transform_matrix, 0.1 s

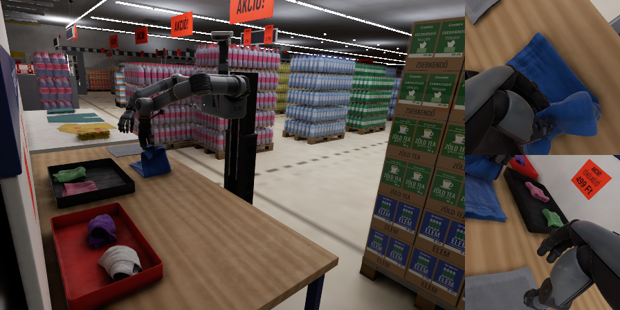R 504 -391 152, 12 12 -99, 70 70 17, 55, tips 17 11 124, 27 82 125, 6 82 125, -16 83 121. L 513 17 141, -3 61 -79, -4 79 61, 7, tips 16 -36 123, 25 -59 124, 6 -60 124, -13 -56 122. Base. Camera 1034 1366 537, -59 -75 -29, -79 61 4
right matrix: -0.708 0.696 0.117 0.504 0.706 0.697 0.123 -0.391 0.004 0.170 -0.986 0.152; gripper: 0.055; thumb: 0.017 0.011 0.124; index: 0.027 0.082 0.125; middle: 0.006 0.082 0.125; ring: -0.016 0.083 0.121
left matrix: -0.999 -0.042 -0.034 0.513 -0.054 0.793 0.607 0.017 0.002 0.608 -0.794 0.141; gripper: 0.007; thumb: 0.016 -0.036 0.123; index: 0.025 -0.059 0.124; middle: 0.006 -0.060 0.124; ring: -0.013 -0.056 0.122
base: 0.000 0.000 0.000

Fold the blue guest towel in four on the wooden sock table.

right matrix: -0.708 0.696 0.117 0.504 0.706 0.697 0.124 -0.391 0.004 0.170 -0.985 0.151; ring: -0.016 0.082 0.121
left matrix: -0.999 -0.044 -0.030 0.514 -0.053 0.763 0.644 -0.003 -0.005 0.645 -0.764 0.129; gripper: 0.000; thumb: 0.018 -0.048 0.118; index: 0.024 -0.052 0.122; middle: 0.006 -0.056 0.123; ring: -0.014 -0.056 0.121
